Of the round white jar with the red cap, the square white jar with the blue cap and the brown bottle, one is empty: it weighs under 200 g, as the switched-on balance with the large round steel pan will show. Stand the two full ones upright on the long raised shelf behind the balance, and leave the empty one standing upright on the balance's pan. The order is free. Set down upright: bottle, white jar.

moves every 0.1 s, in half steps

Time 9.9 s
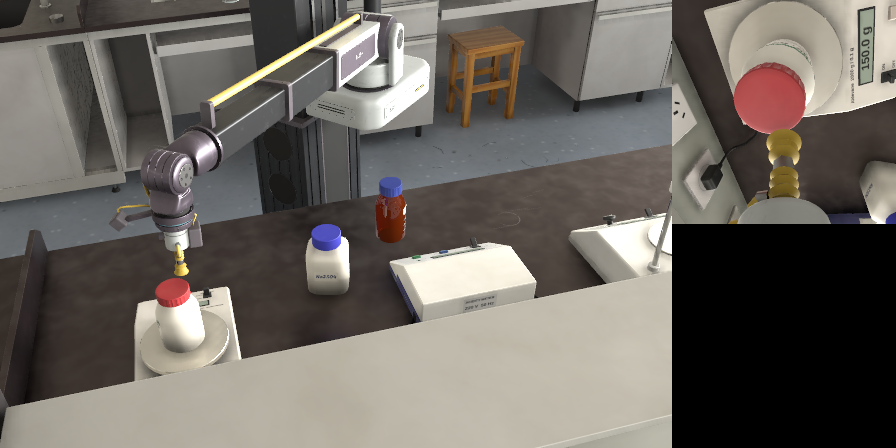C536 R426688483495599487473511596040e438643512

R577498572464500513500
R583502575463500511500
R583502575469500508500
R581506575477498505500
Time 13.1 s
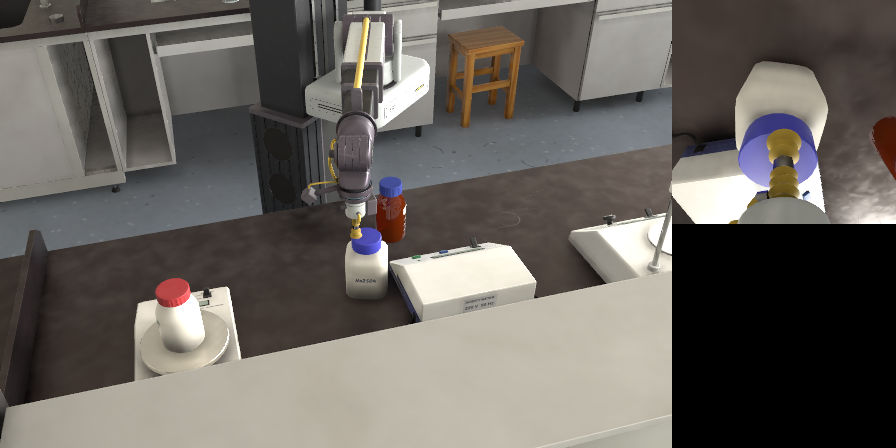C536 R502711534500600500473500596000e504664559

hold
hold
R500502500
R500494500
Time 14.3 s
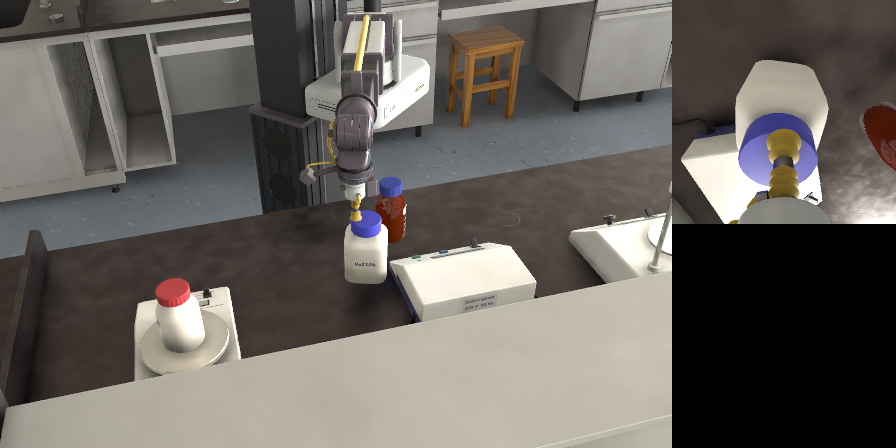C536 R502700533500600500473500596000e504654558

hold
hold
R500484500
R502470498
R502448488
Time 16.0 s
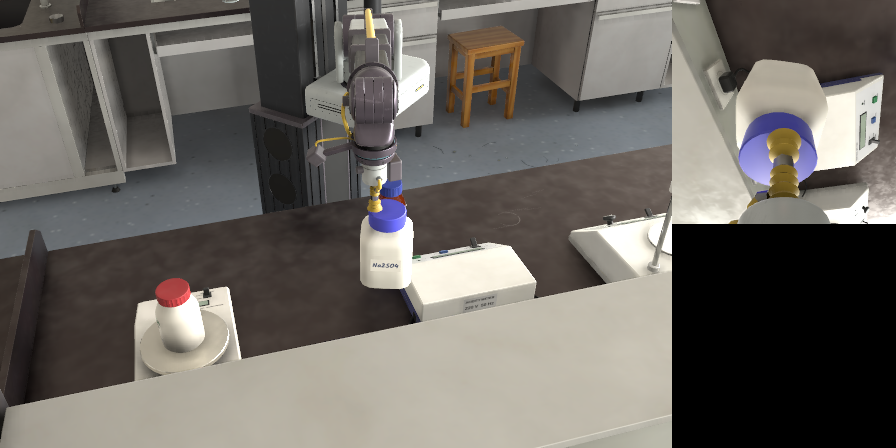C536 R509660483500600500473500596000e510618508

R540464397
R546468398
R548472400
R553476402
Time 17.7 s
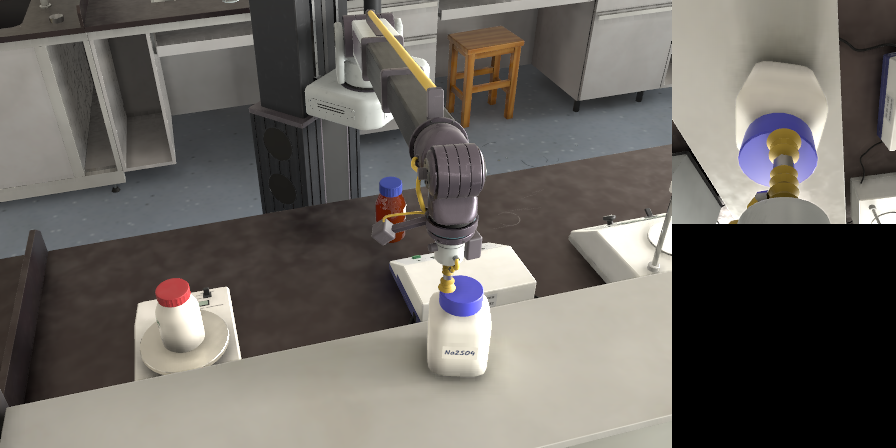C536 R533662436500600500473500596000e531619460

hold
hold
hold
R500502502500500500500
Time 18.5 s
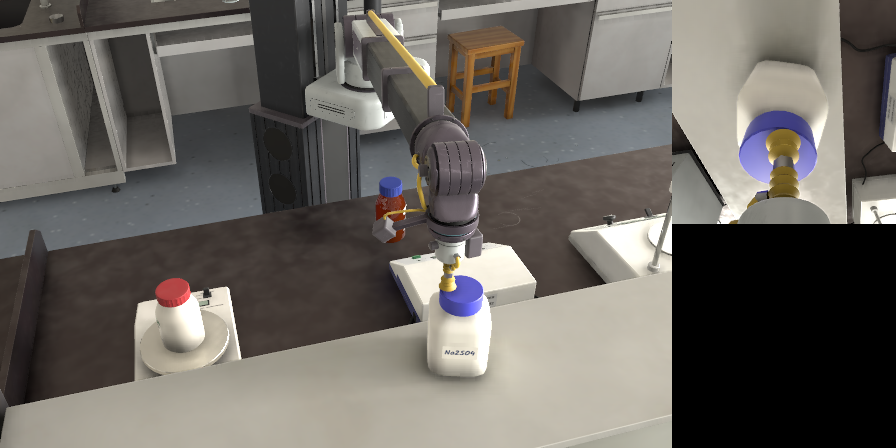C536 R533661436500600497473503596040e531618461

R498460516480500499500
R497462539472500500500
R495474567467500499500
R493488592463500497500
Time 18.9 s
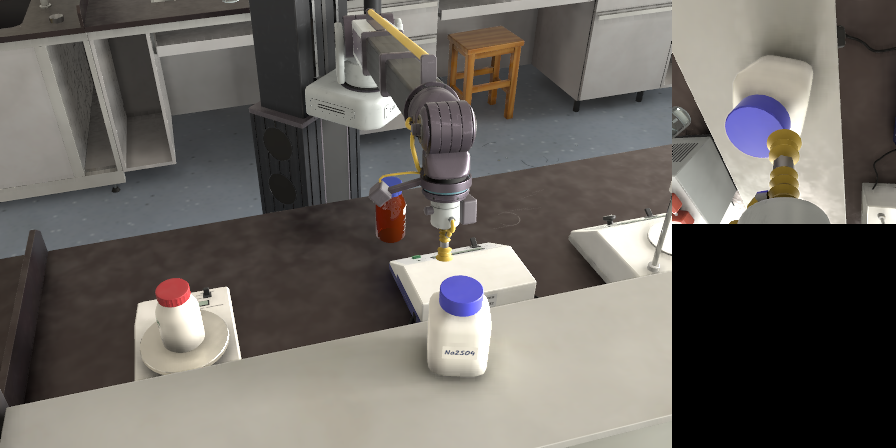C536 R532654446501597477473523594040e530613477

R491502604461500497500
R492514610463500497500
R493518608465500497500
R493522608469500498500
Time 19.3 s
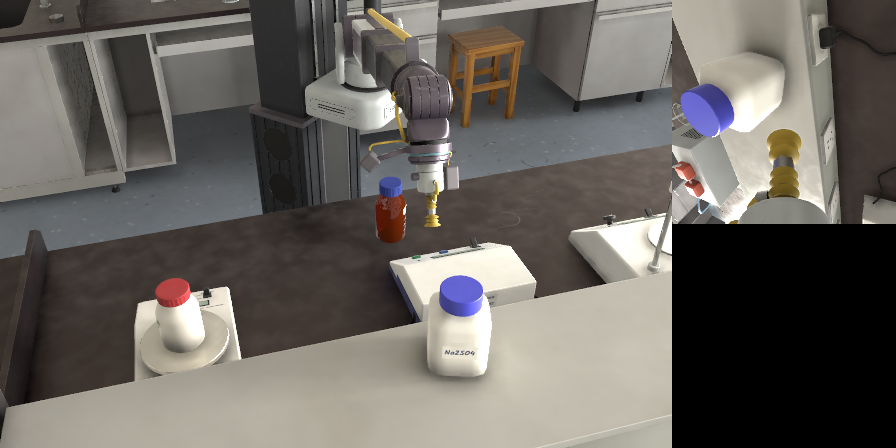C536 R531656465503589455474544586040e528619511

R491526608474500500500
R491528606482500499500
R491528606
R493528606
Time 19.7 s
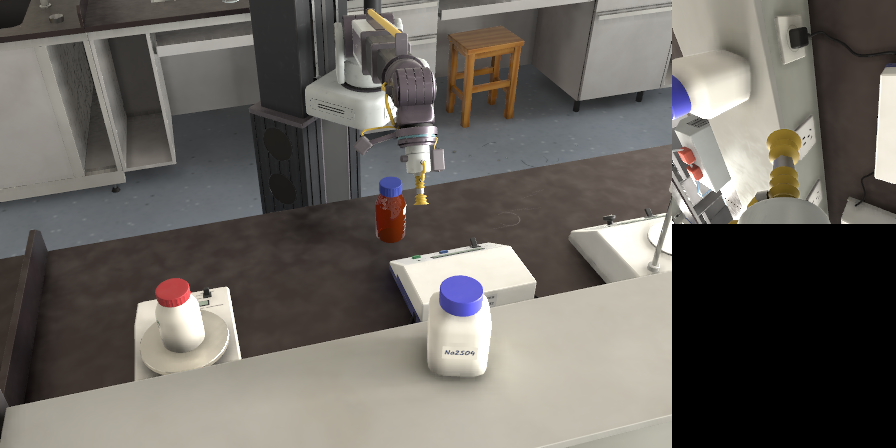C536 R529662488504582443474556579040e526628539

R493532606500500500500
R493532606
R491532606
R491532604
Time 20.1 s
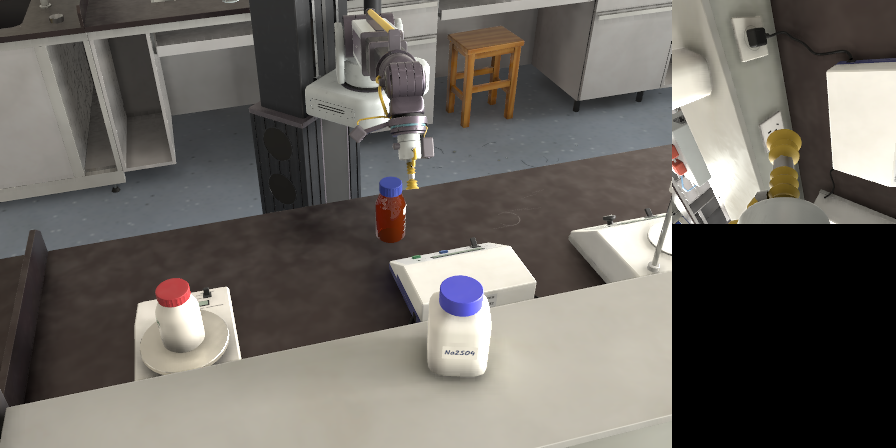C536 R527669512504582443474556579040e524635562

R491534606
R493534606506500501500
R493534606514500502500
R493534604522500501500
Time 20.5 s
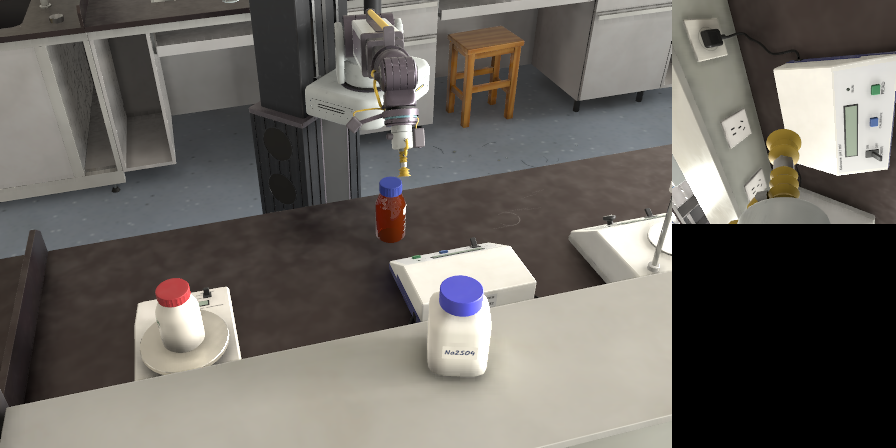C536 R526676535503585448474551582040e523640582

R493534604529500502500
R493534604533500503500
R492536602537500503500
R492538602539500503500
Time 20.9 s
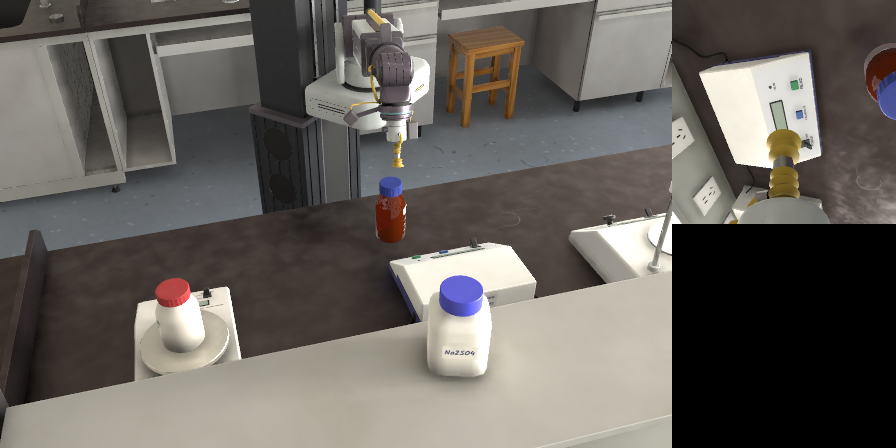C536 R524684556502595470473530592040e522643594

R492540600539500503500
R493538594535500501500
R494536582533500501500
R494532559527500502500
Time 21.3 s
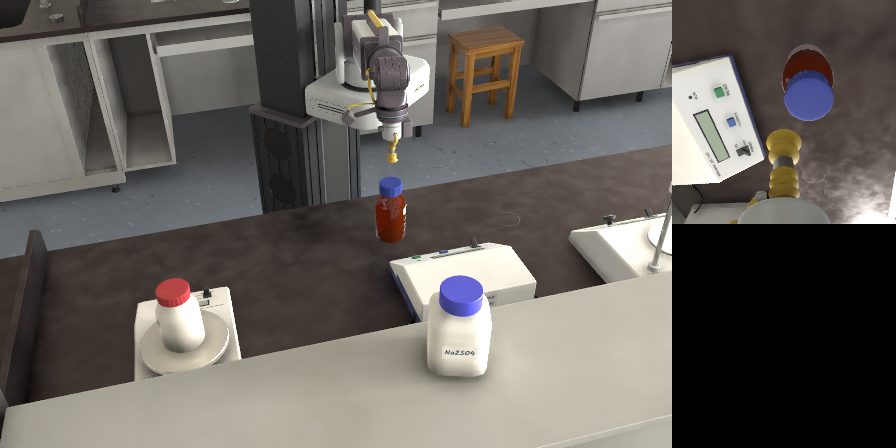C536 R523692575500600494473506596040e521648602

R497526535518500501500
R499516518510500501500
hold
R500502502
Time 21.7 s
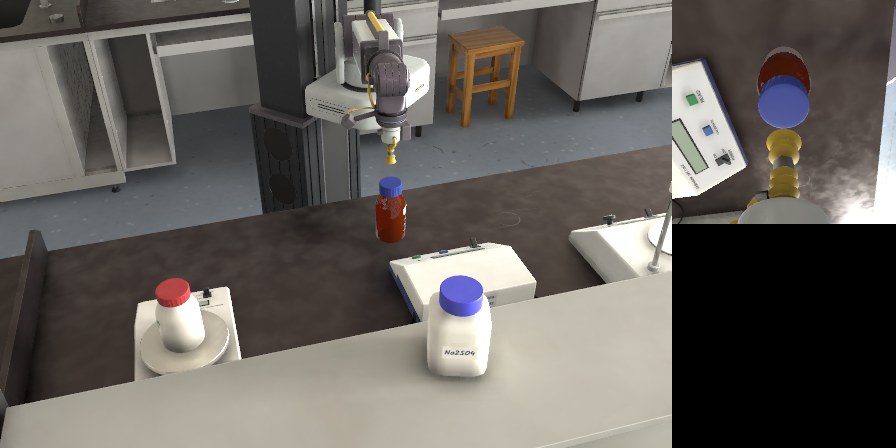C536 R522695578500600500473500596040e521651603

hold
hold
R500510500
R500522498500500500460
R502538498
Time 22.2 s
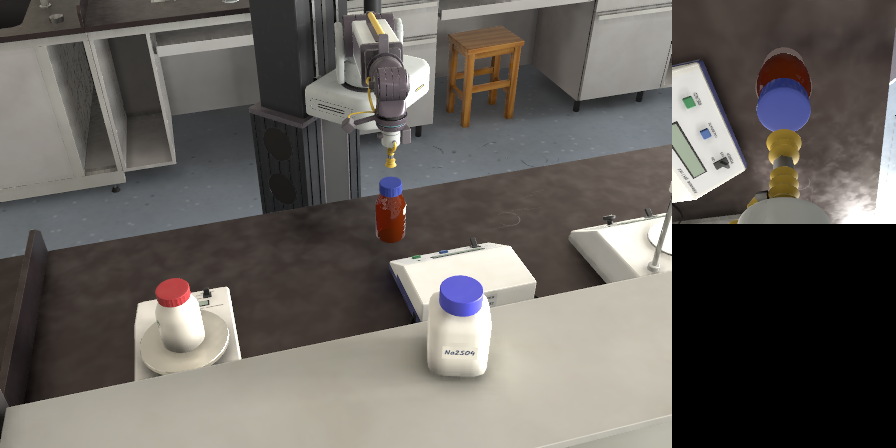C536 R522698578500600500473500596040e521653603

R502550498
R502550500
R500542500
R500530500
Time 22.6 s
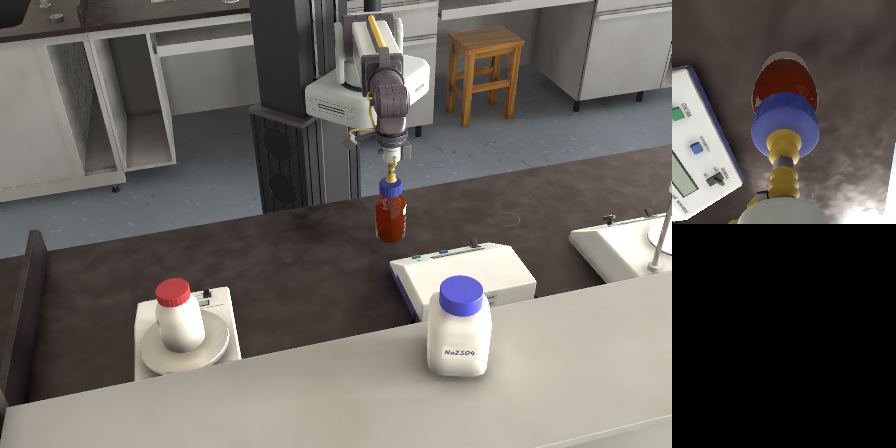C536 R523707578500600500473500596000e521660603

R500520500
R500510500
hold
hold
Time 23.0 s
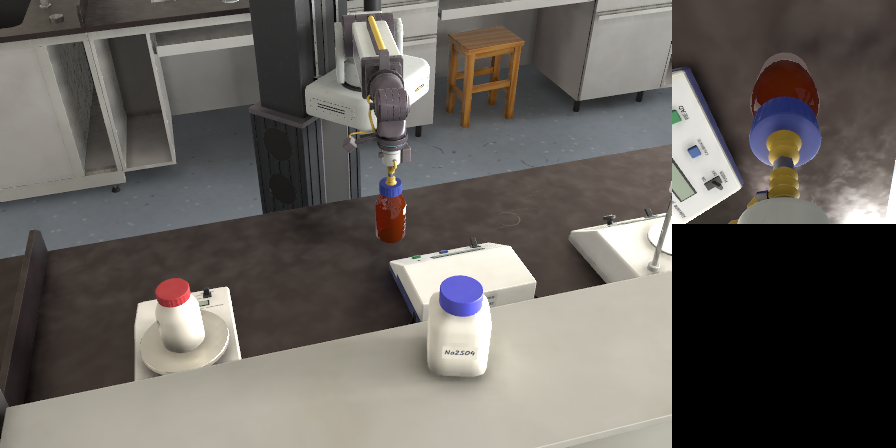C536 R523708578500600500473500596000e521662603

R500498500
R500484500
R500462500
R500444502
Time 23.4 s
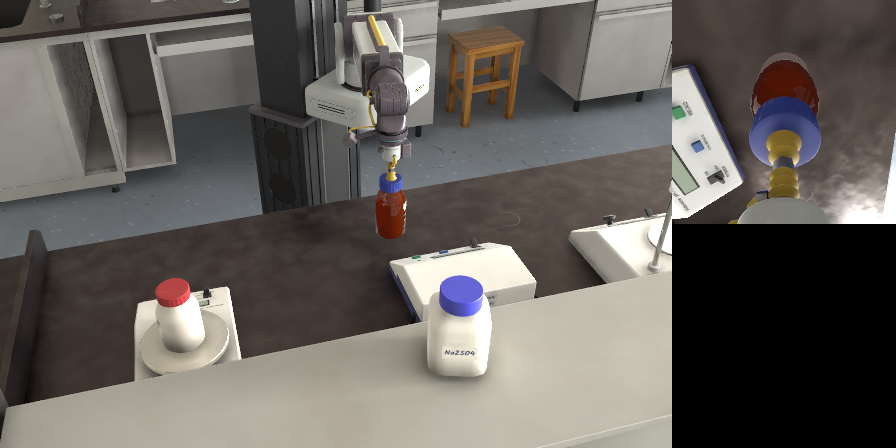C536 R523704578500600500473500596000e521659603

R500444500
R500458500
R500478500
hold
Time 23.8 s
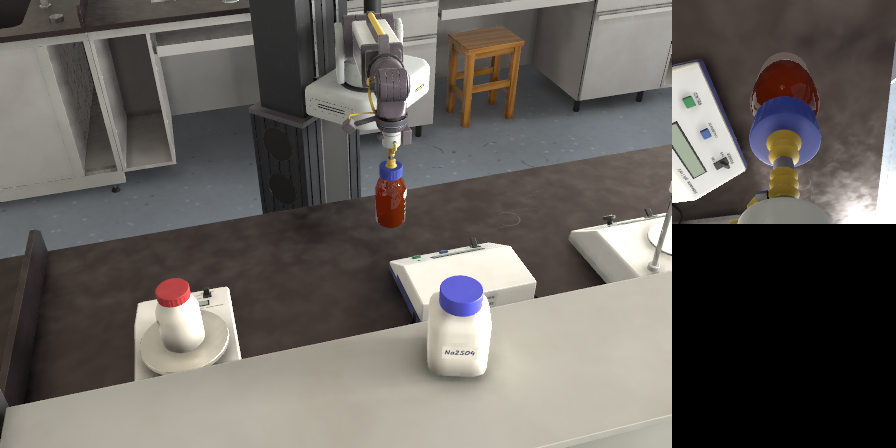C536 R523697578500600500473500596000e521653603

R500496500
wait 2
R500486498
R501472494
R507454481
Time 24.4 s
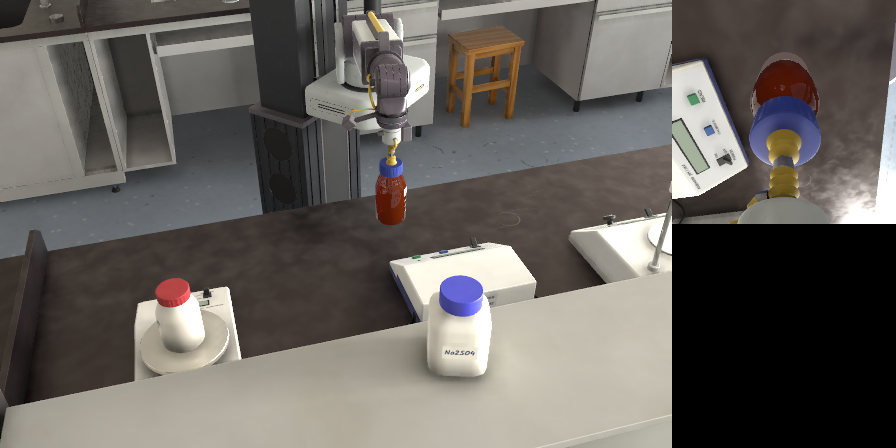C536 R523694577500600500473500596000e521651602

R515440464
R522434440
R529434423
R534438410
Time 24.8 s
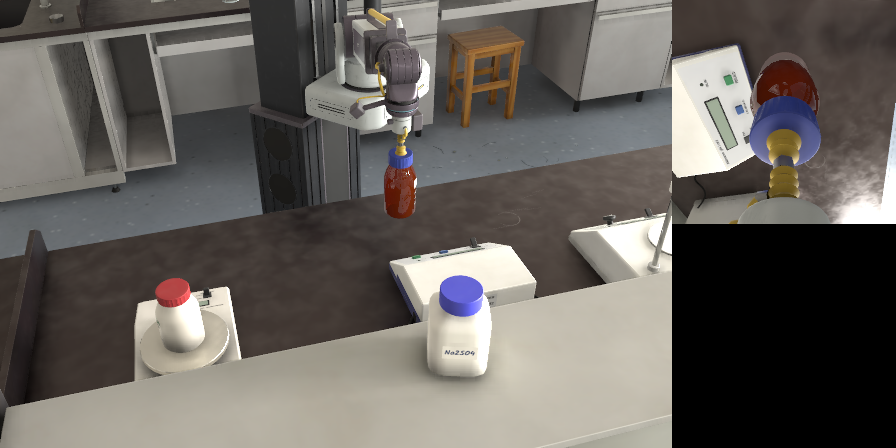C536 R528681564500600500473500596000e525640591

R535444404
R534448402
R536452402
R536456402
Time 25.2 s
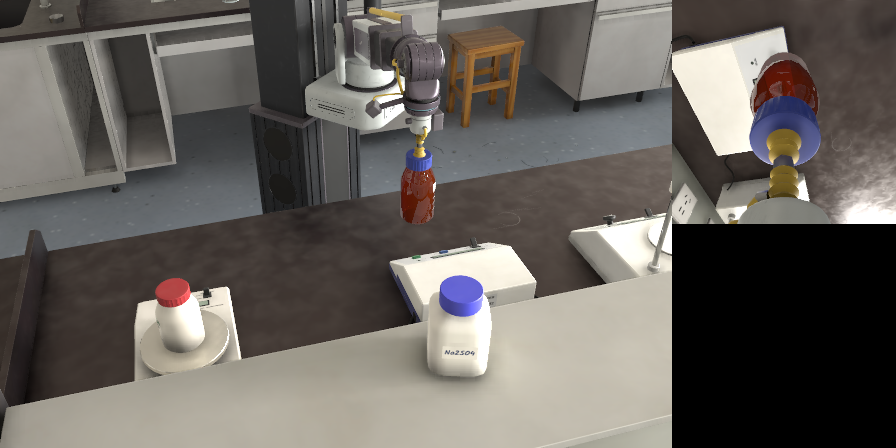C536 R534672546500600500473500596000e531630570

R536458400
R536460400
R538462398
R536464398
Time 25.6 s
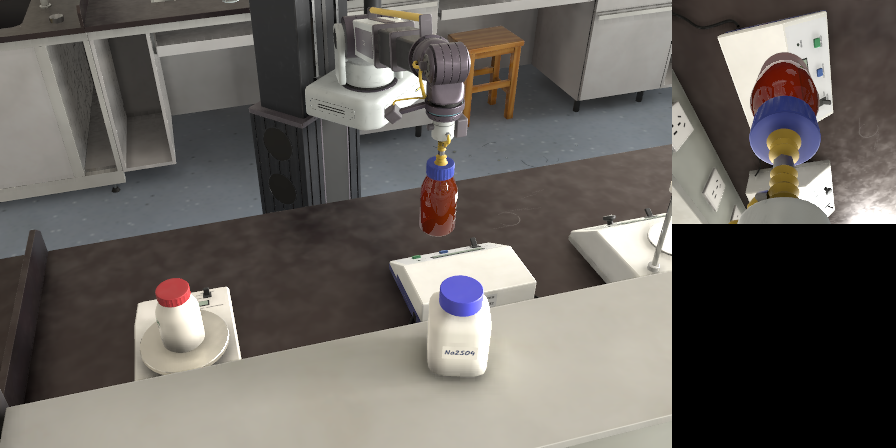C536 R542664525500600500473500596000e538623549

R536464398
R538466398
R538468398
R538468398
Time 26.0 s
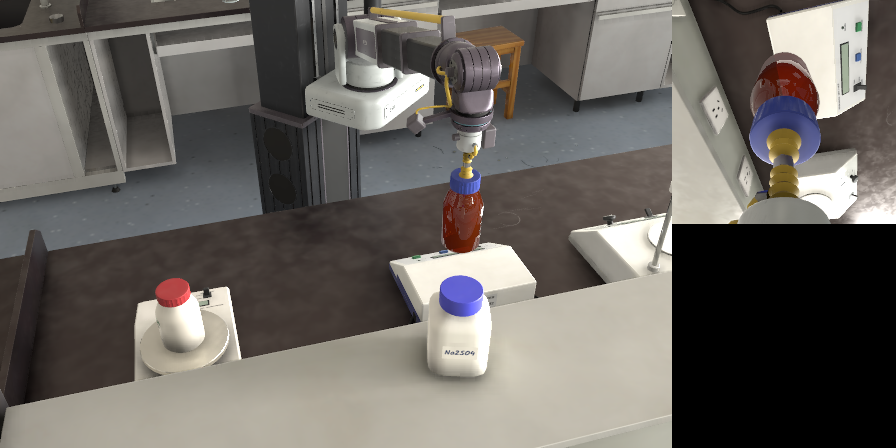C536 R551657501500600500473500596000e546616527

R538468398
R538470398
R538472396
R538476396
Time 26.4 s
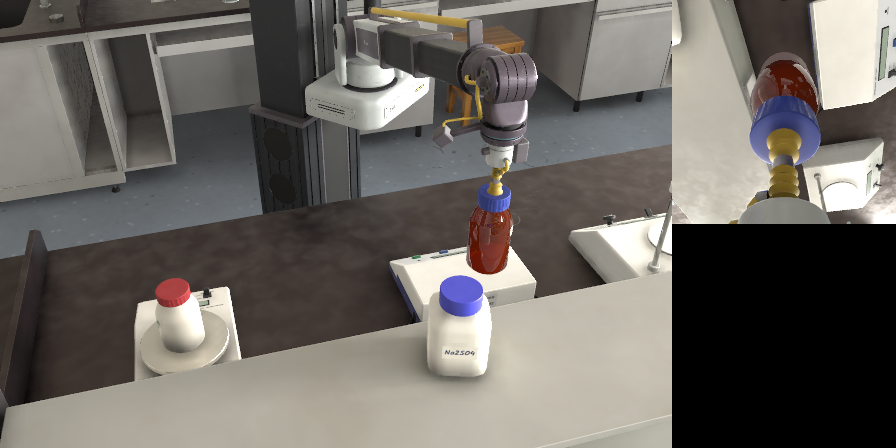C536 R558652479500600500473500596000e553611506

R538478396
R540482395
R538486398
R538496398
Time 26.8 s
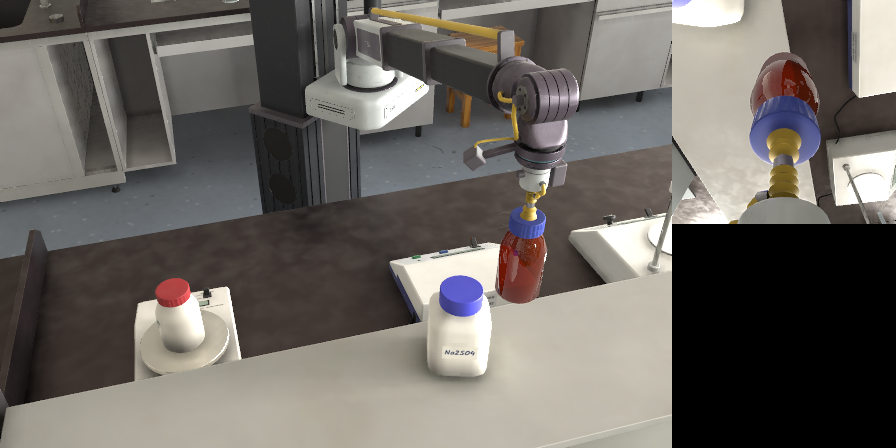C536 R567649457500600500473500596000e561608484

R535508404
R527524423
R517536451
R507536477
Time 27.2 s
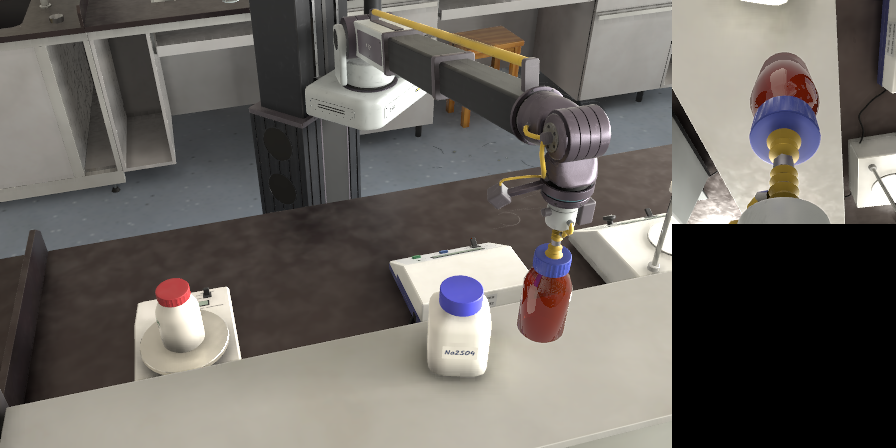C536 R572656443500600500473500596000e566612467

R503526493
R500516500
R500512502
hold
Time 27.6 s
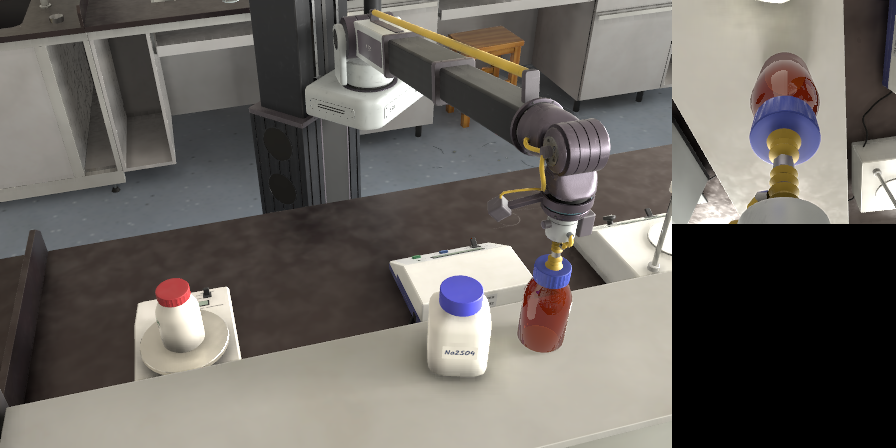C536 R572659442500600500473500596000e567616466

hold
R500506500
hold
hold
R500508500500500500530
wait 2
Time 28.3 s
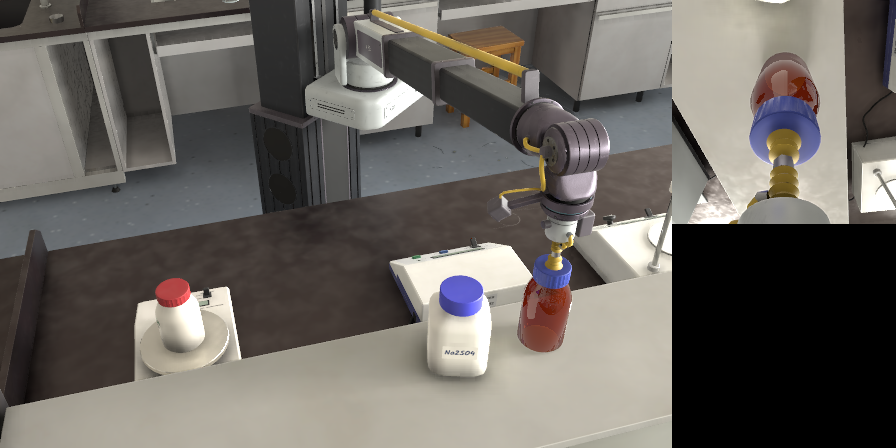C536 R572659442500600500473500596000e567616466

hold
hold
hold
R500496500498500500500
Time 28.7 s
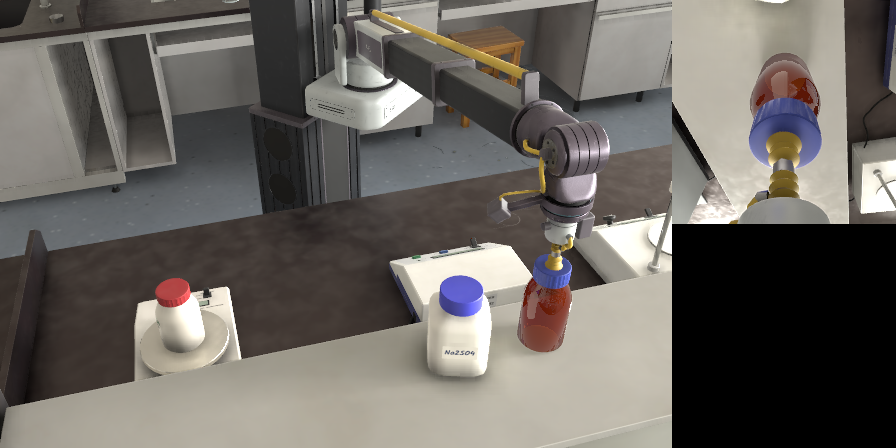C536 R572660442500600500473500596040e567617467

R500488500494500499500
R500472502485500496500
R499456504477500493500
R496444517469500492500
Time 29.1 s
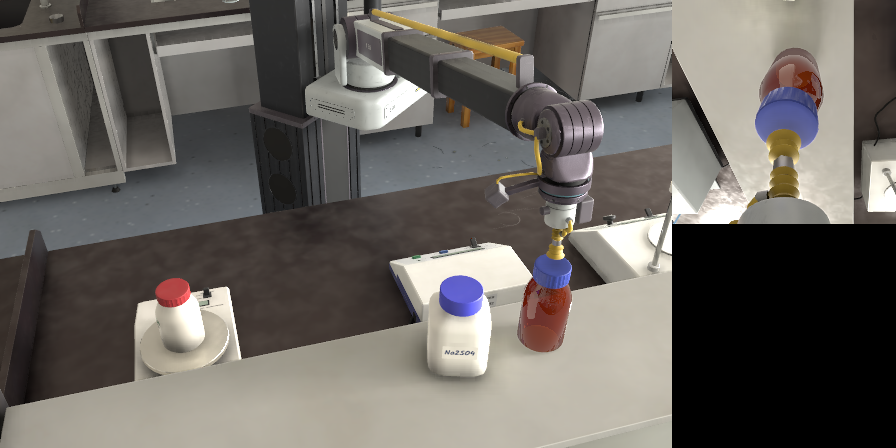C536 R572653443503599487473513595040e565612471

R491438534463500493500
R488442554460500492500
R484450571460500492500
R484460573462500491500
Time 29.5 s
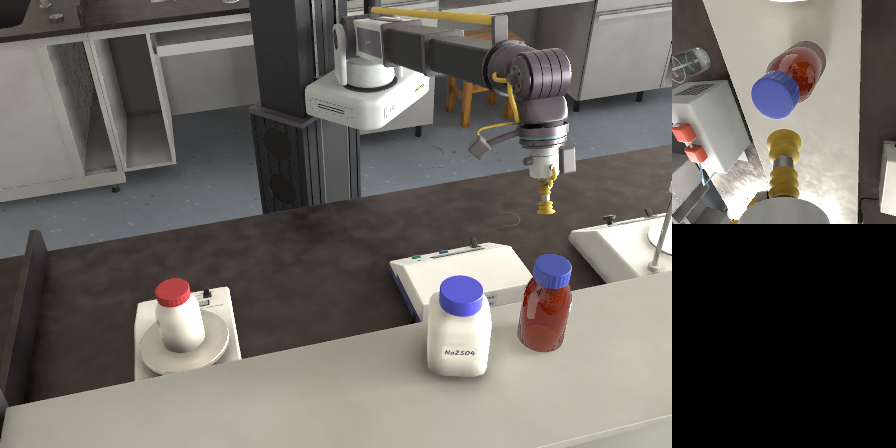C536 R569642455509592461475540588040e560605494

R487470564465500493500
R491478548473500494500
R492486531481500497500
R496492517488500498500
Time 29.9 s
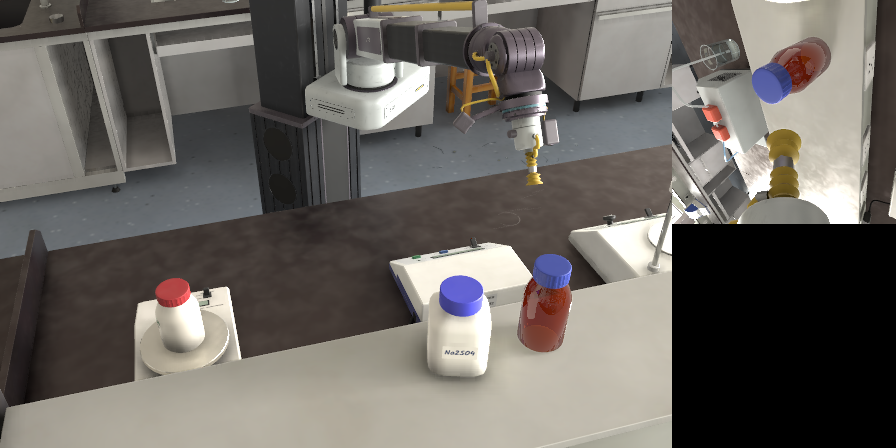C536 R567638464512583445476556579040e556606513

R499496508
hold
hold
hold
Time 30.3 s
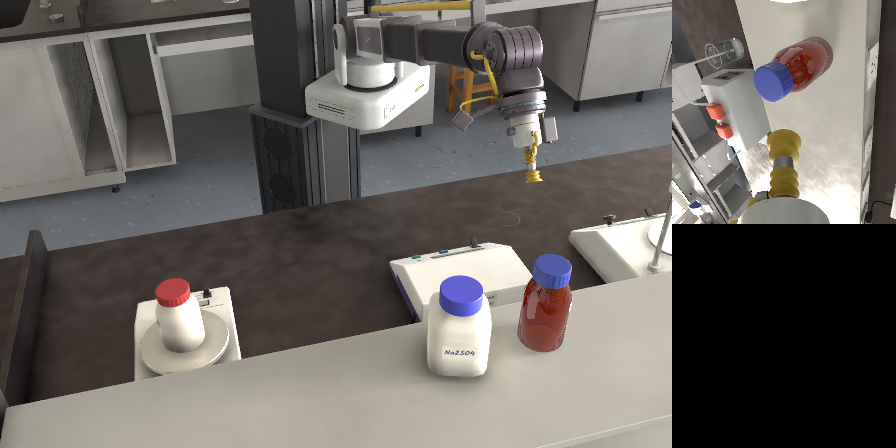C536 R567637464512582444476558578040e556606515

hold
hold
hold
hold
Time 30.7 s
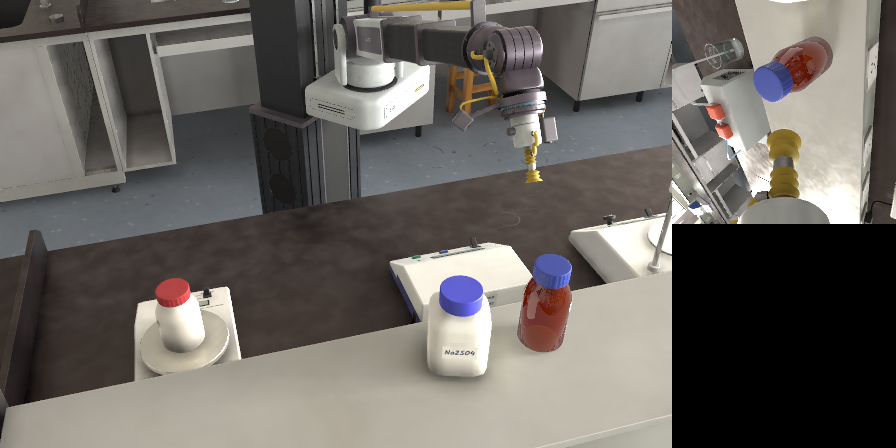C536 R567637465512582444476557578040e556606515

hold
hold
hold
hold
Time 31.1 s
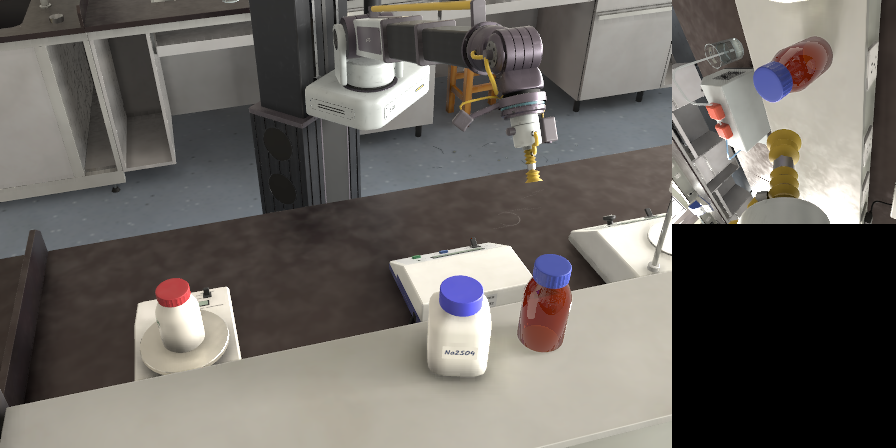C536 R567637465512582444476557578040e556606515

done
